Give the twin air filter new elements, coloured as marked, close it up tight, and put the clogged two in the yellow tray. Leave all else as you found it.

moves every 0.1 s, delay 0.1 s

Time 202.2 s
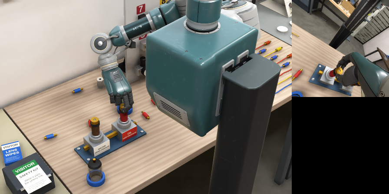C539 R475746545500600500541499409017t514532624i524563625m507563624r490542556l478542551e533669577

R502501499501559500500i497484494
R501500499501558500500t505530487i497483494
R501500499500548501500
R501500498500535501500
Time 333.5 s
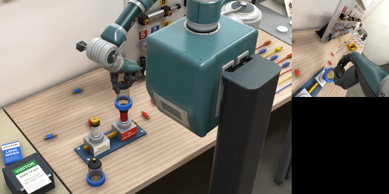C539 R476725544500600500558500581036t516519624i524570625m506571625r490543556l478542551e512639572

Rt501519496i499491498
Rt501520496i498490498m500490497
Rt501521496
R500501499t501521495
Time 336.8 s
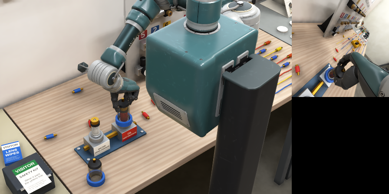C539 R475744545500600500558500581038t515518624i524571625m506572625r490543556l478542551e508652570

R501504498502501503500t500499500i500502500m500502500
R502510497505500507500t500495500i500506500m500506500r500499501l500499501
R504515496510500514500t500491500i500511500m500511500r500499502
R505517495514500520500t500489500i500514500m500513500r500498506l501498505
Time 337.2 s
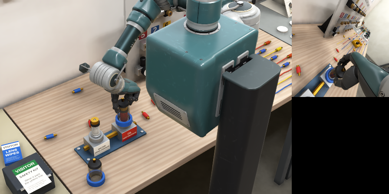C539 R476746545496600503558500581043t515516624i524574625m506575625r490543556l478542551e508653570

R506519495516500522500r500499504l500499503
R506521494515500521500t500496500r500498507l501499506e499531491
R503520496509500514500r500499505e506532493
R502519497504500506500l501499504e507524496
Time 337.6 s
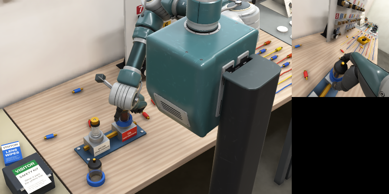C539 R477754544468592523558500581067t515506624i524587625m506587625r490541561l478540555e507662567

R500514500r500500502l500500502
R500510499
hold
hold
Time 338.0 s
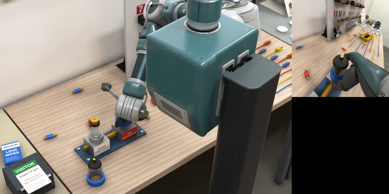C539 R477760544463589526558500581067t515505624i524588625m506588625r490540566l479539559e509669565

hold
Rt500506500i500493500m501494500
Rt500512500i500489500m501489500
Rt501511500i499494500m500495499r500500499l500500499
R500500498500502500500t500499500i500499500m500499500r499500500l500499500
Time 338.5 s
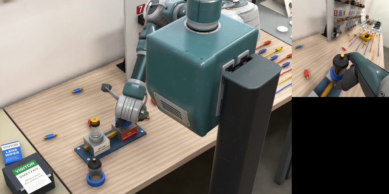C539 R477760544463589526558500581057t515510624i524582625m506583625r490540566l479539559e509669565

R500500498500511500500t501510499i499495500m500495499
R499500498500523500500t502527495i499485498m500486497r500501498l501500498
R497500497501539500500t504543488i498478496m499479494r500500497
R495500497501550500500t505545486i498477495m499479494
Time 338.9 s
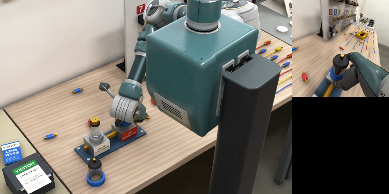C539 R477760544466589530566500575053t514511624i524580625m506580625r490540566l478539559e509672564

R495500498501556500500t505544487m499479494r500500497l501500497
R495500499501557500500t505539489i497479496m500480495r500500497e496511490
R495500500501558500500t505534492i498482497m500483496e496505493
R495500501501558500500t504528494i498485498m500487497r500500497l500500498
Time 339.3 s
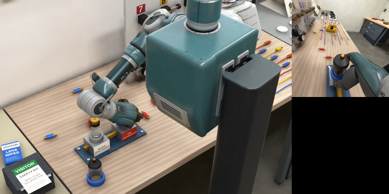C539 R476760543498589545600500504050t514513624i524579625m505578625r490540561l479539555e508680559

R496500503501558500500t503522497i499488499m500489498l500500498
R497500504501557501500t503517498i498490499m501491498r500501497l500501498
R498500504501557501500t503515499i499491499m501492499l500501498
R498501505501557501500t503514499m501493499r500501498
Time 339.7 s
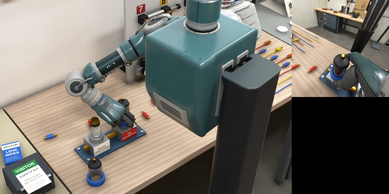C539 R475760543532589532572500430051t514513624i524579626m506579625r490540559l479540553e510683558

R499501506500558500500t503518497i499490498m500491498r500501499l500501499
R501501506500558500500t504526496i498487498m500488497r500501499
R502501505501558500500t504529494i498485497m500486496r500501499l500501499
R503500505501558500500t504530494i498484497m500485496r499501499
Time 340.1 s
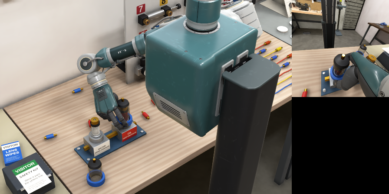C539 R475760544546589499498499400051t514512624i524579625m506579625r490541557l478541552e524686564

R504500504501558500500r499501499
R505500503501556500500
R505500501501546500500r500501500
R504500500501534500500t505528495m500486497
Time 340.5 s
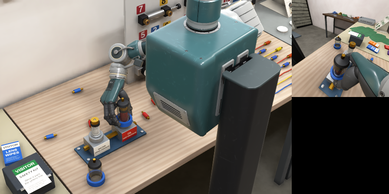C539 R475760545534589470434500425051t514513624i525579625m506579625r490542556l478542551e550688570

R503500499500519501500t506526495i498485498m500486497
Rt506525496i498486498m500487497
Rt505524496
Rt504523496m500488497
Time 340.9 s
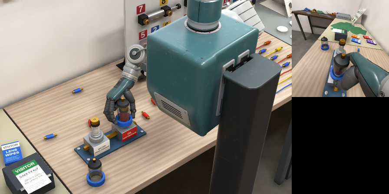C539 R475760546518589458409499459051t514513624i525579625m506579625r490543556l478542551e562687570

Rt503518498i498490499m500491499
Rt501506500i499496500m500497500
R501500498t500499500i500501500m500501500
R501500498501500499500t500499500i500501500m500501500
R500500498501498499500t500498500i500502500m500502500
R500500497501488500500t500498500i500502500m500502500
R499500497501476500500t501495500i500505500m500505500r500499501l500499501
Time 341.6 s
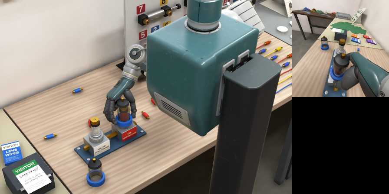C539 R475760546519589458409500459056t514511624i525582626m506582625r490543556l478542551e562687570

R497501496500461500500t501492500i500508500m500510500r500498504
R496500495500449500500t501494500i499506500l501498505
R496499495500443500500m500504500r500499507l501499504
R498498495500442500500
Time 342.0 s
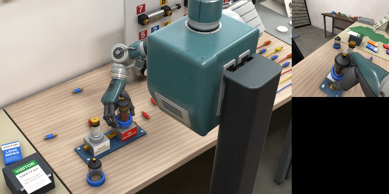C539 R475761545536589472440500420070t515504625i524589626m506590625r490541559l478540552e544688569

R500498494500442500500r500500504l500501503
R501498494501441500500m500499500r500500502l500500503
R501499495501441500500r500500502
R502499495500442500500
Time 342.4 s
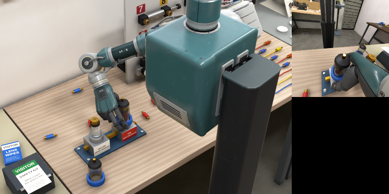C539 R475761544545589507517500401072t515503624i524590626m506591625r490541564l478540557e520686563

R503500495500442500500l500500501
R504500495500442500500
R505499496500443500500
R505499497500443500500
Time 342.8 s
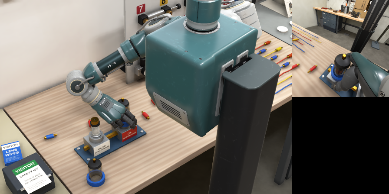C539 R476761544524589538584500445072t515503624i524590626m506590625r490541566l478540559e509683558

R505500498500443500500l501499501
R505500498500443500500
R505499500500443500500
R505499501500445500500e504481513
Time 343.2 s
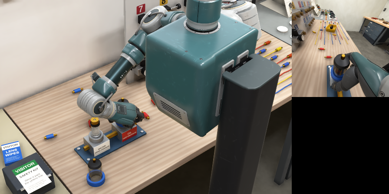C539 R476761544489589544597501524072t515503624i524590626m506590625r490541566l479539560e506677560

R504500501500455499500e510489513
R503500499500467500500e509492510
R501499499500483500500
R499499499500494500500
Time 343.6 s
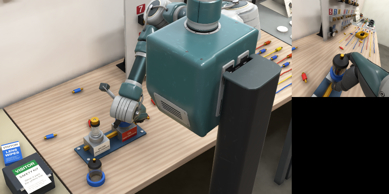C539 R477761544466589530566500575072t515503624i524590626m506590625r490541566l479539560e509671565

hold
R500500498
Rt500503500i500499500m500497500
Rt500508500i500493500m500492500
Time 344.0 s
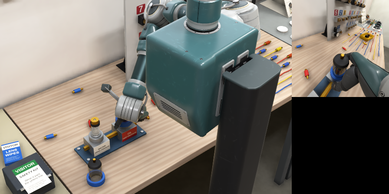C539 R477760544463589526558500582072t515503624i524590626m506590625r490541566l479539560e509670565

R500500499t500512500i500490500m500488500
Rt500511500i500489500m500489500
R500500499501502500500t500504500i500496500m500495500
R499500498501511500500t500506499i500497499m500497499
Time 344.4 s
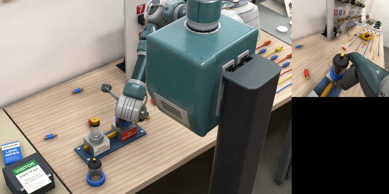C539 R477761544463589526558500581054t515512625i524581626m506580626r490541566l479539560e509670565

R498500497500523500500t502524496i499489498m500489497r500500498l500501498
R496500497500539500500t503540489i498481496m500481494r500500497l501500497
R496499498501551500500t505544487i498478496m500478493
R495499498501556500500t505543487i498477496m500477493r500500497l501500497
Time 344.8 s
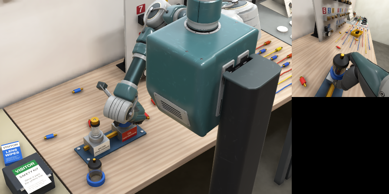C539 R476761544473589536580500560051t514513624i524580625m506579625r490541564l479539558e509675563

R496500500501557500500t505540489i498479496m500479494r500500497e495511489
R495500501501557500500t505535491i498481497m500481495l500500498e495506492
R495499502501558500500t504529494i498485498m500485496r500500497l500500498
R495499503501558500500t504523496i498488498m500488497l500500498
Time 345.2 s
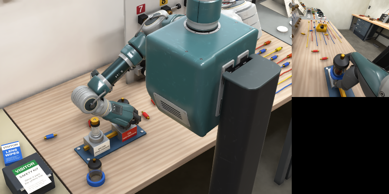C539 R476761543507589545599500484050t514513624i524579625m506579625r490540561l479539555e507681558

R496500504501558500500t503518498i498490499m500490498r500501497l500501498
R497500505501557500500t503515498i499492499m500491498r500501497l500501498
R498500506501557500500t503514498m500492498
R499500506501557501500t503519498i499490499m500490498r500501498l500501499
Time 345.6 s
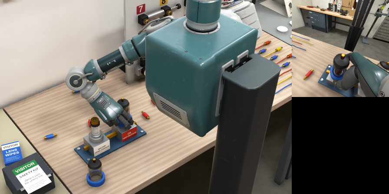C539 R475761543538589525556500417052t515513624i524580626m506579625r490541558l479540553e512685559

R501500506501558501500t503525496i498487498m500487497l500501499
R502500505501558500500t503529494i498485497m500485496r499501499
R503500505501558500500t503530494i498484498m500484496r499501499l500501499
R504500504501558500500t504530494
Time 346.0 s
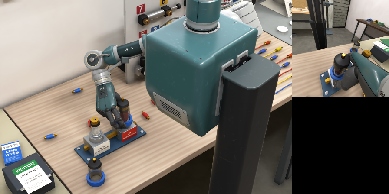C539 R475761544545589494488500401051t515513624i524580626m506579625r490542556l478541551e530688566

R504500503501556501500
R504500502500546500500
R504499500500534500500t504528495i498485498m500485497r500501500
R502499499501519500500t504526495i498486498m500486497
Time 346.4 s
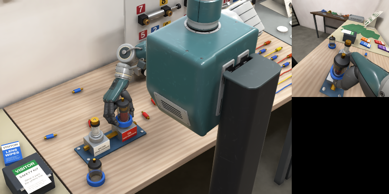C539 R475761546526589462417500444051t515514624i524580626m506579625r490543556l478542551e556689569

Rt504525496
Rt504524496i498487498
Rt504523496m500487497
R501500498500500500500t503517498i499491499m500490498
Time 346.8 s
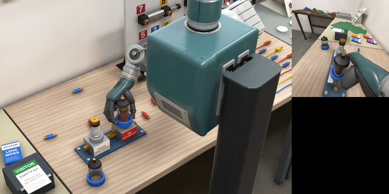C539 R475761546519589459409500458051t515513625i524580626m506579625r490543556l478542551e562688569

Rt501506500i500497500m500497500
R500500499t500499500i500501500m500501500
Rt500499500i500502500m500502500
R500500498501498500500t500499500i500502500m500502500
R500500498500489500500t500498500i500502500m500502500
R498500498500477500500t500494500i500505500m500505500r500499501l500499501
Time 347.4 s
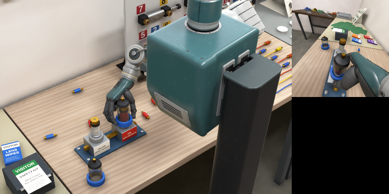C539 R475761546520589459410500456056t514511625i524582626m506582626r490543556l478542551e562688569

R497500496500461500500t500492500i500508500m501510500r500500503
R497500495501449500500t501494500r500499505l501498505
R497499495500443500500i500503500m501504500r500497505l501499504
R498498495500442500500r500498506l501499506
